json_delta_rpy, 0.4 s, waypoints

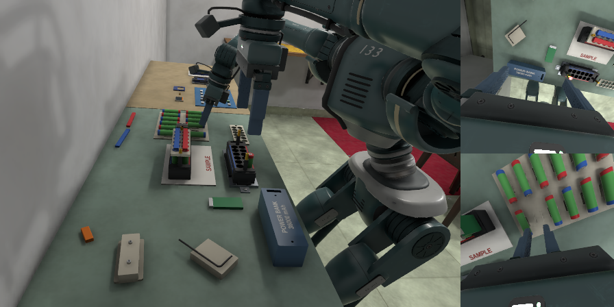R 422 -254 53, 26 -1 -96, -19 -98 -4, 25. L 378 175 240, 0 0 -100, 0 -100 0, 110. Base. Camera 488 665 417, -16 -87 -46, -99 12 11

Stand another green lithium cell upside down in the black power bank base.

{"right": {"position": {"x": -7.6, "y": -45.2, "z": -3.4}, "rotation": {"roll": -5.0, "pitch": -13.8, "yaw": 10.6}, "grip": 0.25}, "left": {"position": {"x": -0.1, "y": -0.2, "z": -0.1}, "rotation": {"roll": 0.1, "pitch": 0.0, "yaw": 0.0}}}
